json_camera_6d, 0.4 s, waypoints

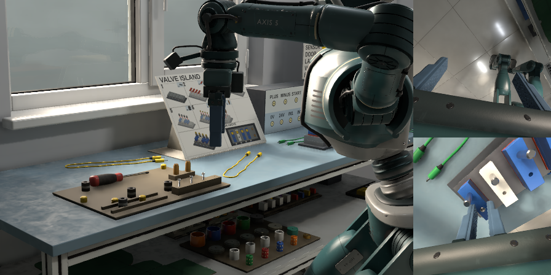R 412 -45 2146, -1 98 21, 94 -6 33, 18. L 20 -8 1094, -1 98 21, 8 -20 98, 110. Base. Camera 475, 1 -98 -21
{"right": {"position": [0.412, -0.045, 2.146], "rotation": [-0.336, -0.206, 0.919, 0.942, -0.059, 0.331], "gripper": 0.018}, "left": {"position": [0.020, -0.008, 1.094], "rotation": [-0.997, -0.030, 0.072, 0.076, -0.204, 0.976], "gripper": 0.110}, "base": [0.000, 0.000, 0.000]}

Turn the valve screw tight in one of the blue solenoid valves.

{"right": {"position": [0.413, -0.044, 2.146], "rotation": [-0.895, -0.103, 0.434, 0.446, -0.187, 0.875], "gripper": 0.000}, "left": {"position": [0.020, -0.009, 1.094], "rotation": [-0.997, -0.030, 0.072, 0.076, -0.204, 0.976], "gripper": 0.110}, "base": [0.000, 0.000, 0.000]}
